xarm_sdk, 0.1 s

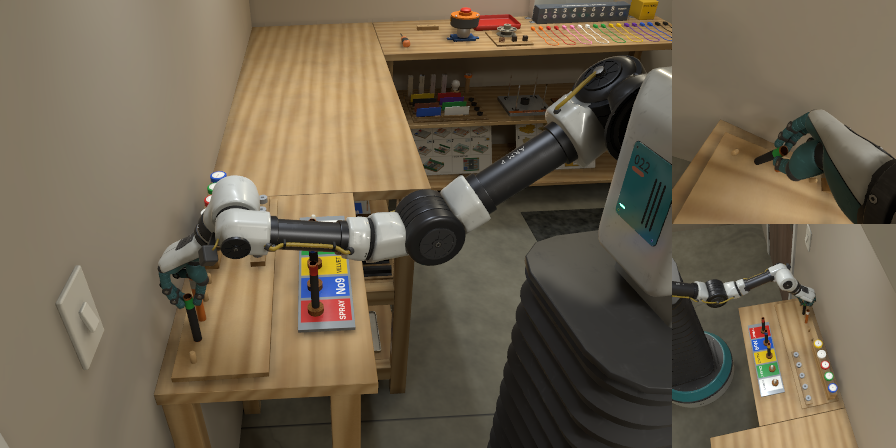R 694 -255 113, 1 0 -100, 96 -26 1, 11, tips 15 34 124, 24 59 125, 6 59 125, -10 40 66, -21 39 60. Base. Camera 544 519 784, -12 -81 -57, -99 17 -3
arm.set_servo_cartesian([693.9, -254.7, 113.2, 179.6, 0.0, 74.7])
arm.set_gripper_position(94)
arm.move_thumb(14.6, 33.6, 124.5)
arm.move_index(24.2, 59.4, 125.5)
arm.move_middle(6.5, 59.0, 124.9)
arm.move_ring(-9.8, 40.3, 65.9)
arm.move_little(-21.0, 38.7, 59.9)
base.move(0.0, 0.0, 0.0)

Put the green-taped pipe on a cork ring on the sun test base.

arm.set_servo_cartesian([693.9, -254.0, 112.9, 179.6, 0.0, 74.8])
arm.set_gripper_position(0)
arm.move_thumb(15.6, 42.6, 121.5)
arm.move_index(23.2, 55.4, 124.4)
arm.move_middle(6.5, 56.0, 123.9)
arm.move_ring(-9.8, 40.3, 62.9)
arm.move_little(-21.0, 38.8, 56.9)
base.move(0.0, 0.1, 0.0)
